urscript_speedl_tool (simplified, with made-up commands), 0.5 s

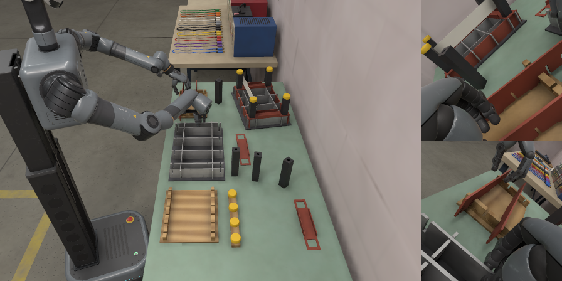R -69 993 1312, -2 100 2, -9 -2 100, 0, tips 17 40 123, 24 55 125, 6 54 124, -13 53 120. L -170 959 1562, 0 100 0, -100 0 0, 30, tips 17 -24 124, 26 -70 125, 6 -70 125, -15 -70 121. Base. Camera 1044, 0 64 76, 100 1 0

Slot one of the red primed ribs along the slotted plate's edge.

right: speedl(in_tool([0.000, 0.000, 0.000, 0.00, 0.00, 0.00]), a=5)
right: rq_move(255)
right: set_thumb([0.000, -0.002, 0.000])
right: set_index([0.000, -0.002, -0.002])
right: set_middle([0.000, 0.000, 0.000])
right: set_ring([0.000, 0.000, 0.000])
left: speedl(in_tool([0.002, 0.001, 0.043, 0.00, 0.00, 0.00]), a=5)
left: rq_move(216)
left: set_thumb([0.000, -0.017, 0.000])
left: set_index([-0.003, 0.019, 0.000])
left: set_middle([0.000, 0.015, 0.000])
left: set_ring([0.001, 0.012, 0.000])
set_base([0.000, 0.000, 0.000])
